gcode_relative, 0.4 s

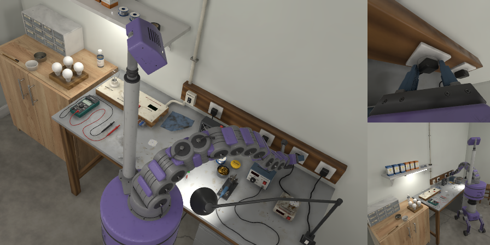R 847 127 128, 88 23 -41, 47 -54 70, 52. Base. Camera -214 -733 1474, 29 64 -71, 95 -28 13

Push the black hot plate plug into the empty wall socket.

G91 G1 X-11.6 Y-8.0 Z-5.7 A-0.4 B1.0 C-0.5 S19.8
M100 (base) 0.4 0.7 0.0
